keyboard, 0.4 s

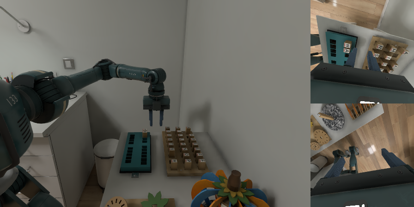R -208 142 -50, 0 100 0, -22 0 -97, 110. L 9 366 699, 1 100 -2, 100 0 4, 32. Base. Camera 432, 0 36 93, 100 -1 0

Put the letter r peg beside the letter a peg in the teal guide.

L> d44 f8 w18
